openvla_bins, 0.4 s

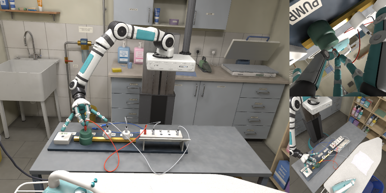R -311 142 1093, 33 79 -52, 15 -58 -80, 6, tips 0 -10 147, 113 -36 129, 7 8 147, -7 9 147, -113 -36 129. Base. Camera 706, 6 -91 -40

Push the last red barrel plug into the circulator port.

127 130 131 144 122 141 10 128 128 128 128 128 128 128 128 128 128 127 127 128 128 128 128 128 128
